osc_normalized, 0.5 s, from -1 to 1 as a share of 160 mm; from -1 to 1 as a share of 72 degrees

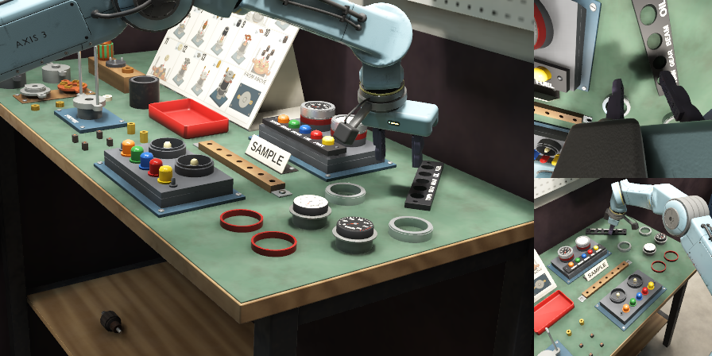R 763 -196 58, 25 14 -96, 49 -87 0, 46. Camera -80 -1146 496, 52 78 -36, 84 -55 3

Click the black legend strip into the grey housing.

[0.105, -0.091, -0.107, 0.008, -0.016, 0.128, -0.27]
